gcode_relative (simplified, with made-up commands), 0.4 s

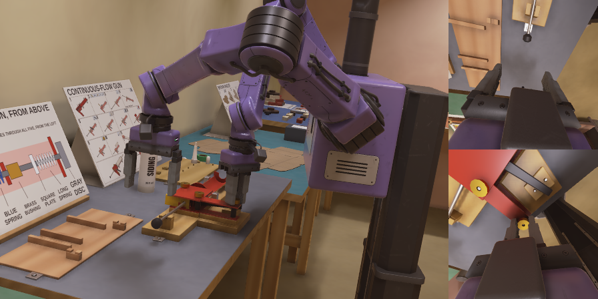R 288 -7 77, 0 1 -100, -72 -70 0, 24. L 461 210 145, -1 -1 -100, -98 19 0, 87. Base. Camera 228 1367 492, 7 -98 -21, -99 -10 12

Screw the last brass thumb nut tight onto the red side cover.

T1 G91 G1 X0.1 Y0.3 Z-0.2 A-0.1 B-0.2 C-29.4 S18.7
